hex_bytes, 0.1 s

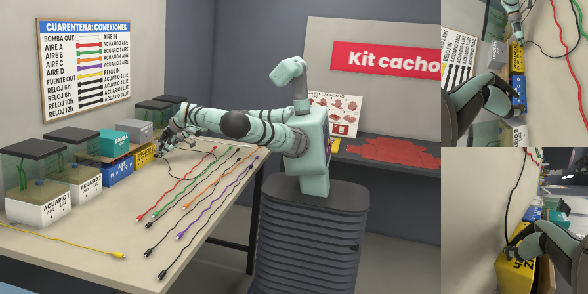R -251 650 1853, -68 71 19, -27 0 -96, 0, tips 18 32 104, 15 46 105, 6 38 53. L -196 507 1517, -38 91 -19, 44 0 -90, 8, tips 13 -25 104, 13 -55 106, 5 -37 63. Base. Camera 1501, 2 30 95, 100 -7 0

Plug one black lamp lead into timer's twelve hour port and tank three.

81E8057EA800800800FFF7FE7AC8137F785A8138007FA8277F581781D7F48027E6E56800800800800800800800800800800800800
